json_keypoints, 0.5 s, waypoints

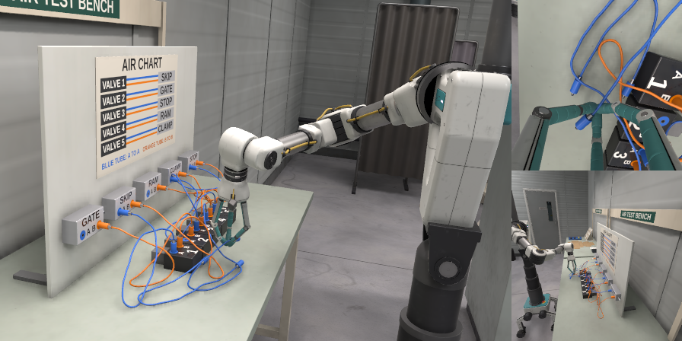R 507 -244 67, 9 -21 -97, 96 -25 14, 0, tips 0 -5 201, 2 2 201, -6 4 201. Base. Camera 183 948 607, 21 -94 -26, -97 -23 7
{"arm": {"points": [496.0, -219.8, 184.0, 497.3, -241.9, 65.6, 516.4, -247.0, 68.4], "thumb": [0.0, -5.4, 200.6], "index": [1.5, 2.4, 200.6], "middle": [-6.2, 4.0, 201.2]}, "base": [0.0, 0.0, 0.000]}

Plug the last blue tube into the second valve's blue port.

{"arm": {"points": [495.3, -221.0, 199.8, 491.3, -241.9, 80.7, 519.8, -249.5, 84.9], "thumb": [0.0, 7.2, 196.3], "index": [-12.7, -7.5, 194.2], "middle": [10.1, -5.9, 194.1]}, "base": [0.0, -0.3, 0.000]}
